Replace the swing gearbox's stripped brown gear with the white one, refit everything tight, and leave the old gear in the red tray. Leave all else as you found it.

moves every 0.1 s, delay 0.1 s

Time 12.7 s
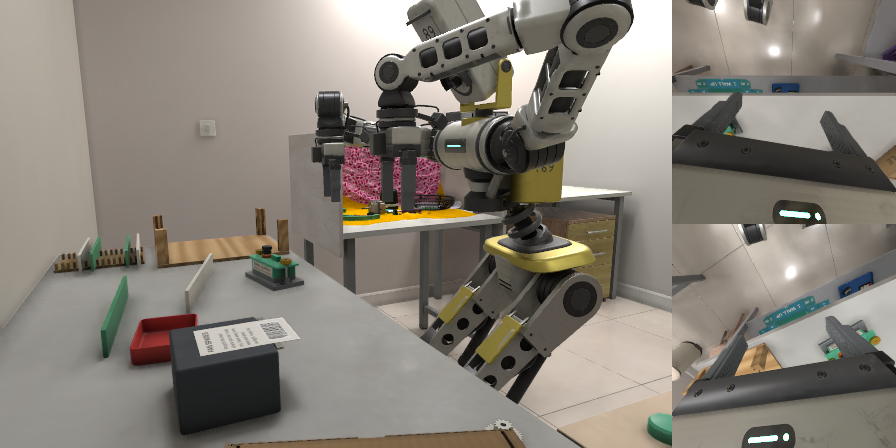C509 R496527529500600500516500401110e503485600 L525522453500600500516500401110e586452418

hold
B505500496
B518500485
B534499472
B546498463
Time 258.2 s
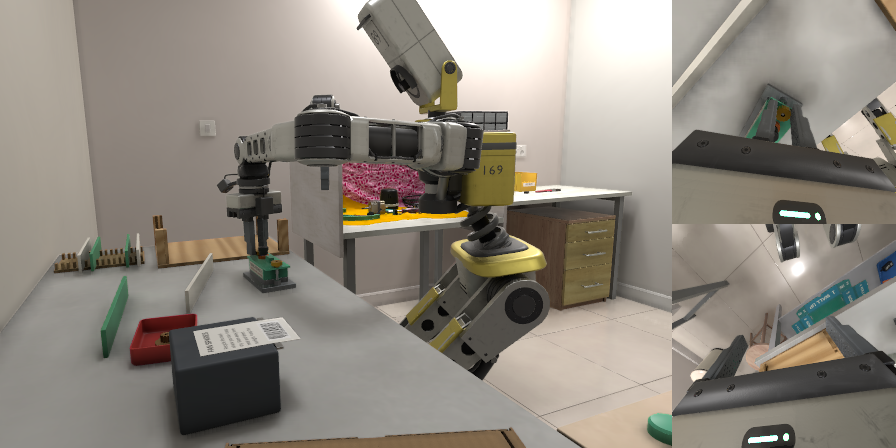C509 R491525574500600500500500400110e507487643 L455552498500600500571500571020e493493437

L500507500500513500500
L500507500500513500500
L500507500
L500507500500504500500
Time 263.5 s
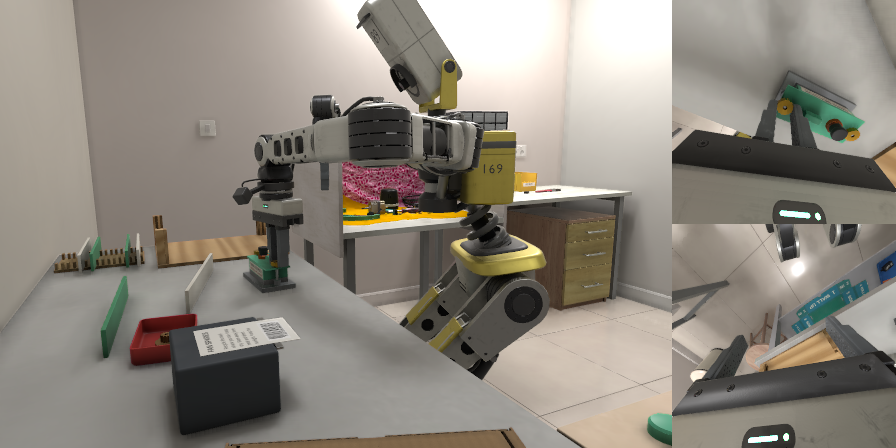C509 R491525574500600500500500400110e507487643 L470553472500600500437500578020e513492415

L501500498500546500500e501497500
L501500498500554500500
L500500498500555500500
L499500498500555500500
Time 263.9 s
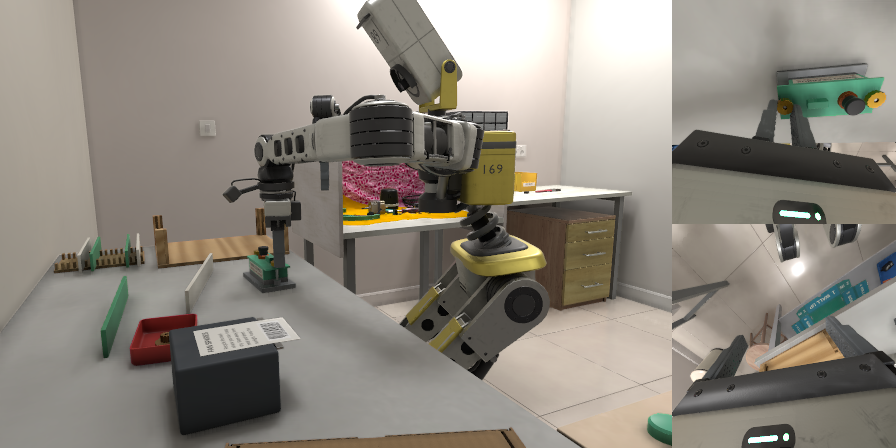C509 R491525574500600500500500400110e507487643 L470553472500600500496500600020e514492415

L499500498500555500500
L498500498500555500500
L498500498500555500500e501499499
L498500499500555500500
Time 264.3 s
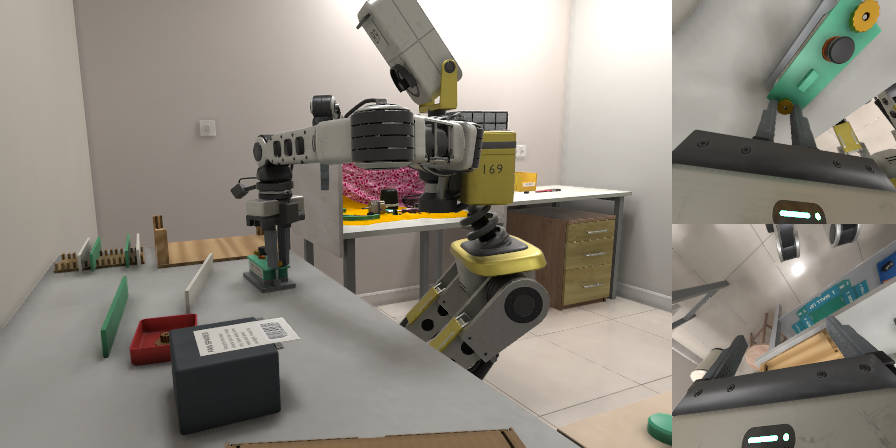C509 R491525574500600500500500400110e507487643 L470553470500600500571500571020e514493414

L497500499500555500500
L497500500500555500500
L497500500500555500500e499497501
L497500501501555500500
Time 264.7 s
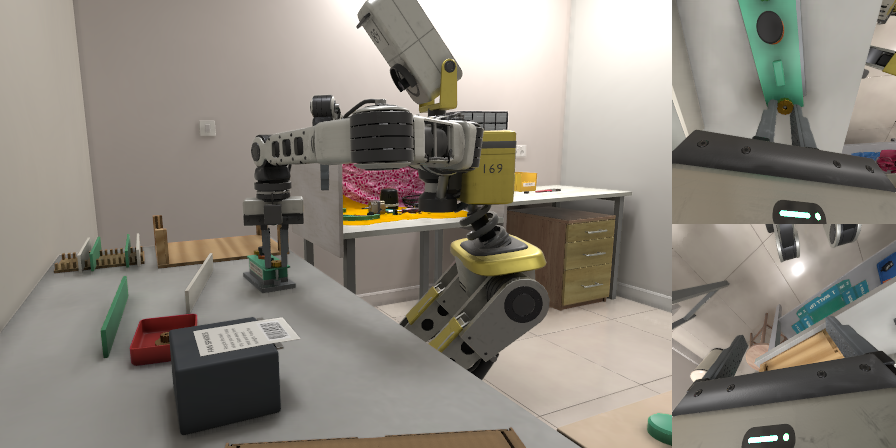C509 R491525574500600500500500400110e507487643 L468553470500600500600500497020e514493414

L498500501500555500500
L498500502500555500500
L498500502500554500500
L499500502500546500500
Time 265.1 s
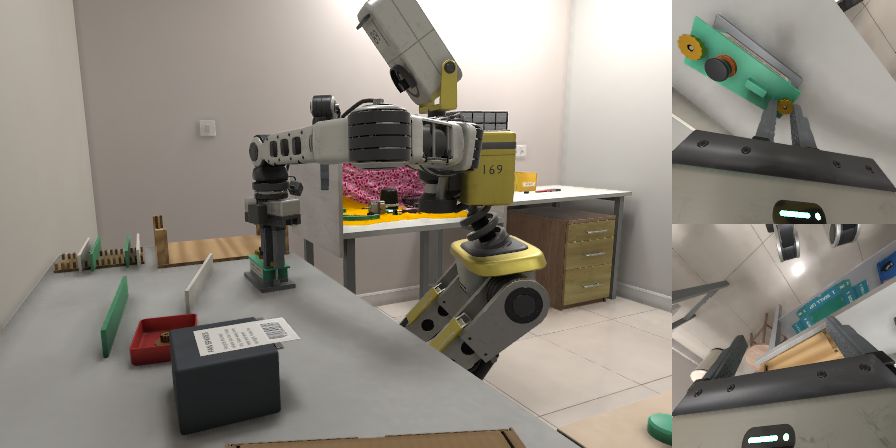C509 R491525574500600500500500400110e507487643 L467553471500600500567500425020e513493415

L500500501500534500500
L500500501500518500500
L500500500500506500500
hold
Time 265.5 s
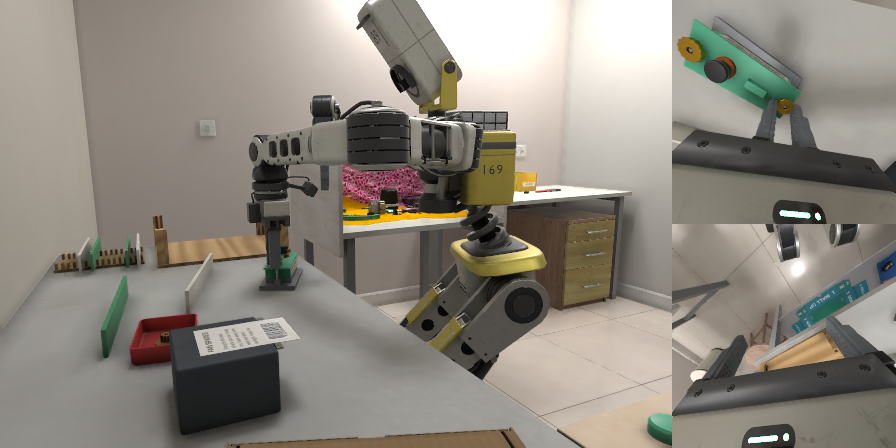C509 R491525574500600500500500400110e507487643 L467553471500600500531500405020e513494415

L500500500500501500500
Le501496499
L500504500
L500507500500502500500
L500507500500509500500
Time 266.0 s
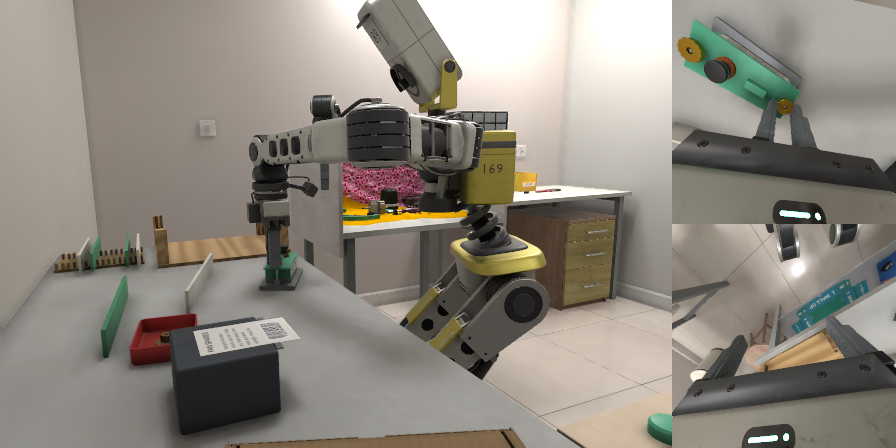C509 R491525574500600500500500400110e507487643 L467553471500600500531500405020e513493415

L500508501500518500500
L501507501500522499500
L501507501500521499500
L501507501500514500500
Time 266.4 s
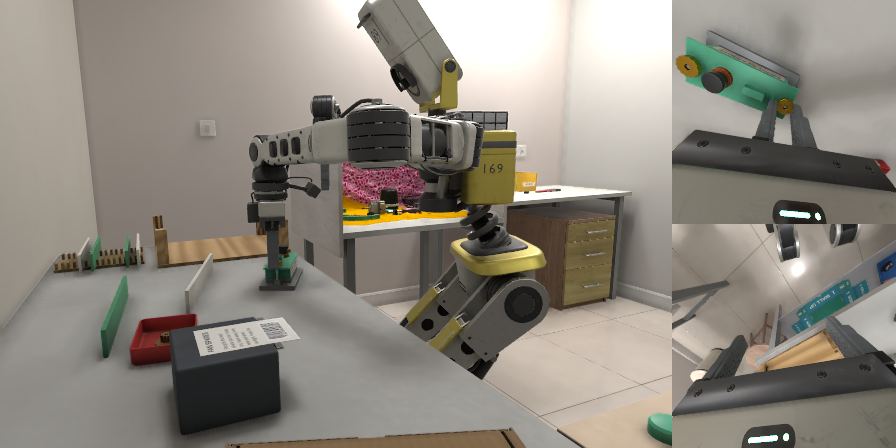C509 R491525574500600500500500400110e507487643 L467553471500600500512500401020e513493415

hold
hold
L503507500499509499500
L504507501499515499500
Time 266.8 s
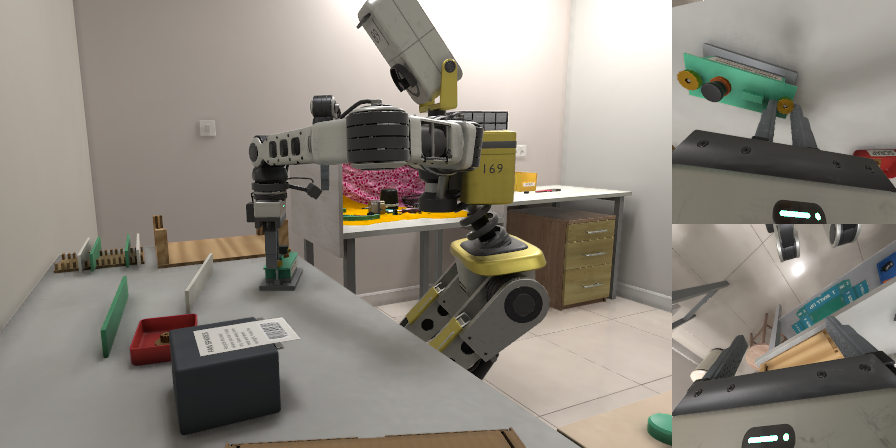C509 R491525574500600500500500400110e507487643 L467553472499600500501500400021e513493415

L504507501500518499500
L505507501500517498500
L503506499499510499500
L502506498499504499500
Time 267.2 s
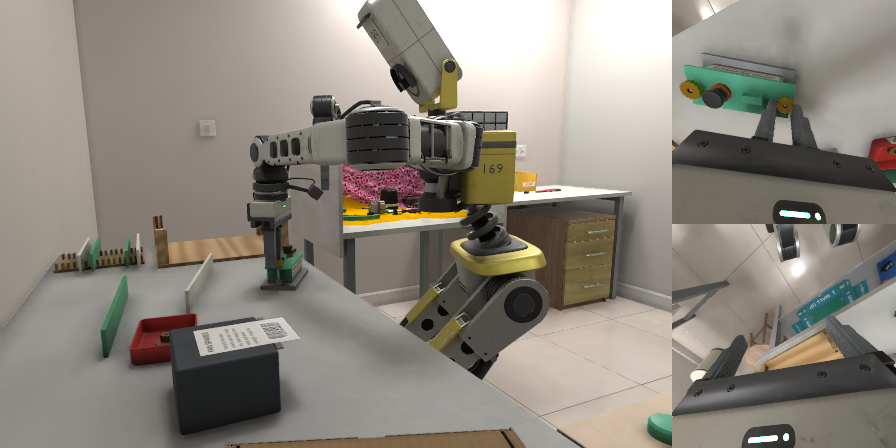C509 R491525575500600500500500400110e507487643 L467553472499600501479500402021e512494416

hold
hold
L502504498
L502501498
hold
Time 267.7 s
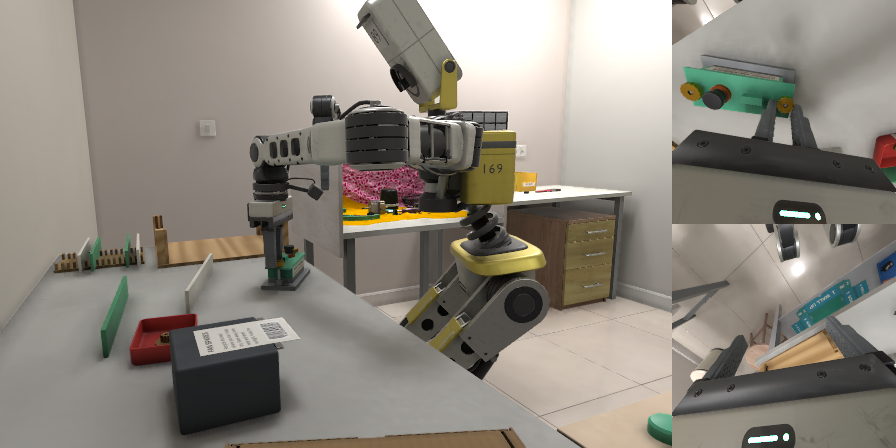C509 R491525574500600500500500400110e507487643 L467553472500600500476500403021e512494416

L501501499499501500510
L501501499500501500507
hold
hold
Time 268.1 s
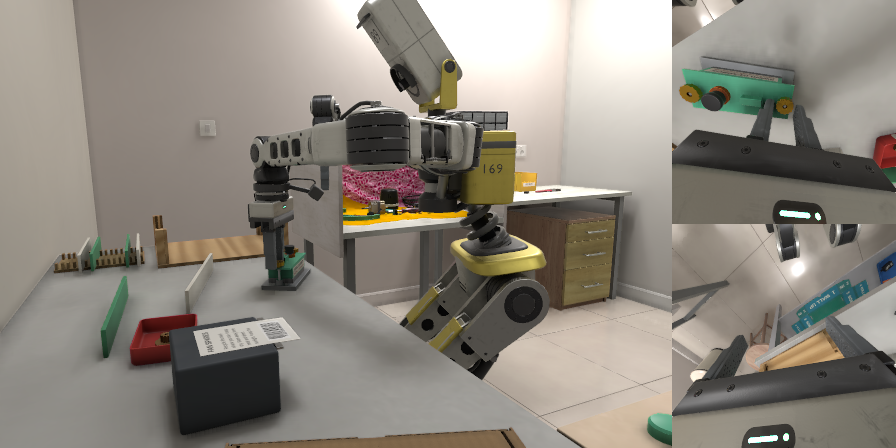C509 R491525574500600500500500400110e507487643 L468553472500600500475500403028e513494415

L500499500
L500494500
L500488501499498500503
L501482504500491500500
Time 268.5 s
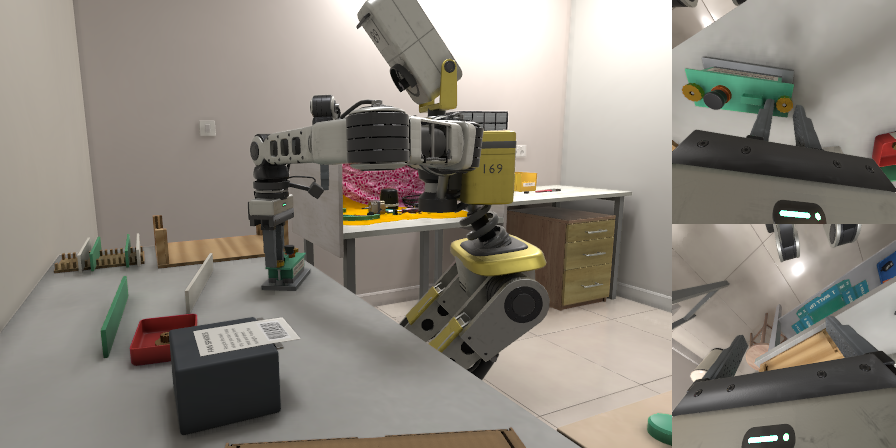C509 R491525574500600500500500400110e507487643 L468551472500600500475500403029e513493415

L503480507500481500500e497488504
L503486508500467500500
L503493508500456500500
L503497508500451500500
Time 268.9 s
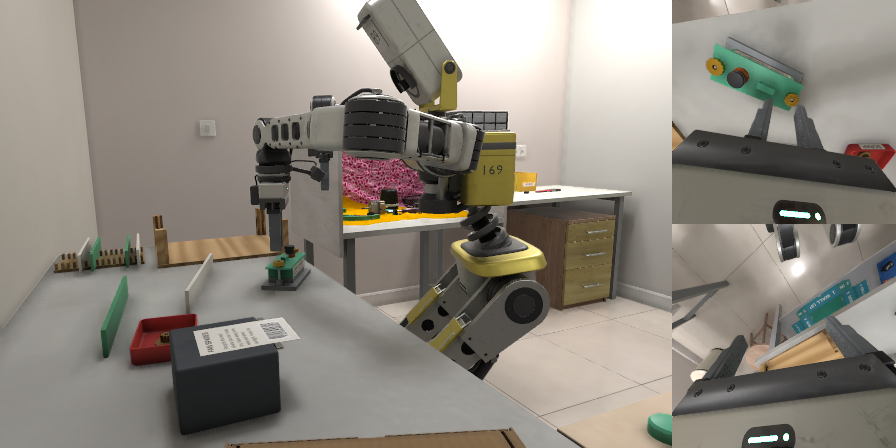C509 R491525574500600500500500400110e507487643 L469545475500600500512500401031e512490416

L504499509500450500500
L504500510501450500500e495496505
L504500511501451500500e495495505
L504500511500451500500e495497504
